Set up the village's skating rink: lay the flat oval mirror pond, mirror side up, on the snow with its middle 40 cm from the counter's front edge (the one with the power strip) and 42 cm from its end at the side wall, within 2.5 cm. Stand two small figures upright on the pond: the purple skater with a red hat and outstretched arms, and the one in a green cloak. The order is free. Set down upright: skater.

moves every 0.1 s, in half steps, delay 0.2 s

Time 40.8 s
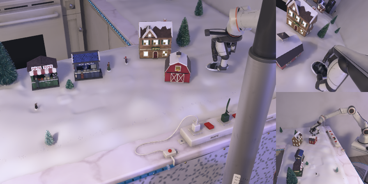C535 R583693573500600495493505600033t522529661i522603660m509564589r486561580l469559573e595595444

R510514536
R505516525
R503516516
R502516509
R501514504
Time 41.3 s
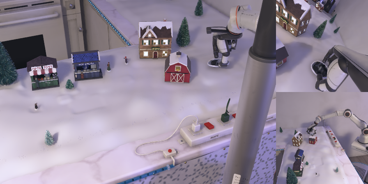C535 R586698585500600496493504600033t522529661i522603660m509564589r486561580l469559573e596606454

R500510500
R500506500
R500502497
R500502497
hold
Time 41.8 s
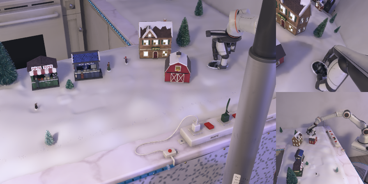C535 R586701587500600497494503600033t522529661i522603660m509564589r486561580l469559573e596608456

hold
R500498497t501514496i502487496
R500496497t500505499i501496499
R500492497t500499501i500500501
R502490496t498499502i499501503
R503490497t499497505i499502505
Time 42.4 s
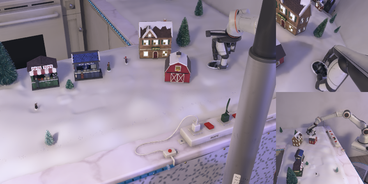C535 R586701587500600496494504600034t522529661i523603660m509564589r486561580l469559573e596608456

R502490499t500499505i499504508m500499504r500499502l500499502
Rt501499503i500503505m500498509r500500505l501498505
Rm500497511r500499506
Rm500500508r500499504l502497505
Rt500498501m500500505r500499503l501498504
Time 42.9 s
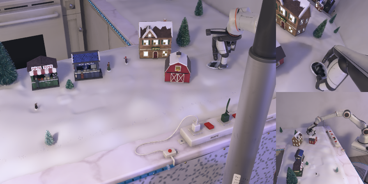C535 R586699587500600497494503600037t521527667i521607669m509563594r486561582l469558575e596608456

R502496496r500500503
R502486496i499501501r500500503l500500502
R500474497r500499502l500500502
R502464499m500500501r500499502l500500502
R497458497t500502496i501497495m500500503r500498504l501500503
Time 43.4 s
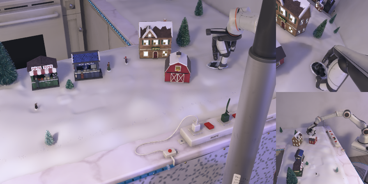C535 R586699587500600497494503600039t522525668i521608669m509562603r486560589l470555581e596607456

R480450496t502509487i503492487
R457442492t502512488i503489488
R434438491t502510493i502490494
R420436489t501507498i501491499
R413436487i500495500
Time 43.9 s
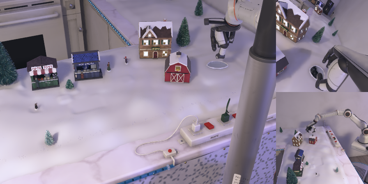C535 R581687587500600497494503600026t523534657i524600658m509561606r486557593l470555585e594604453

R412438486500500500500t500503500i500497500
R410446487503504503500t500503500
R406456485508510506500t500503498i501495498m500500498r500500499l500501499
R402468484511514509500t500500499i500499500m499500500r499500500l500501500
R399478484515516511500t500501499i500497499m500500499l500500499
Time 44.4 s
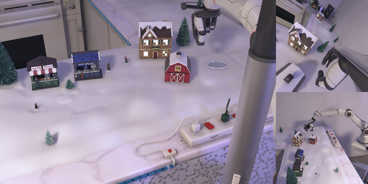C535 R558671584499600498495502600014t524541655i524591657m509561606r486557594l470555585e585602450

R398494485516518513500t500500501i499502501m500500501r500500501l500500501
R398506485517520514500i500501500
R399520486519520516500l501500500
R400530485519522516500
R403540488517522514500
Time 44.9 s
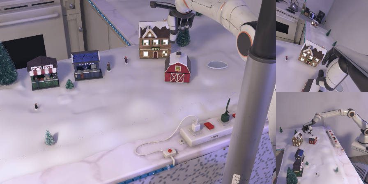C535 R529667581490599512512489599011t524543654i525590656m509561605r486557594l469556585e575599444

R406544491519520513500
R407548495517520514500
R411550500516518513500
R421550509512514508500
R432550516509510508500
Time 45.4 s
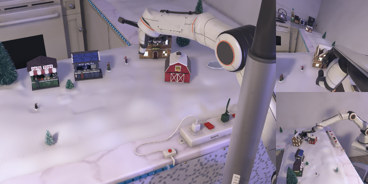C535 R502678580481593531534477591012t524543655i525590656m509561606r486557594l470556585e562604443

R452542520507506505500
R466534519
R483518511
hold
hold
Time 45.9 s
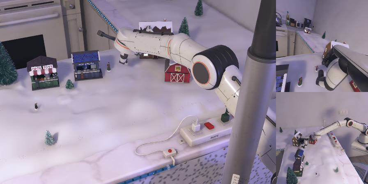C535 R485690585480590538542473586012t524543655i525590656m509561606r486557594l470556585e550621449

R502496496
R500500500
R502504512
R502508524
R503514531
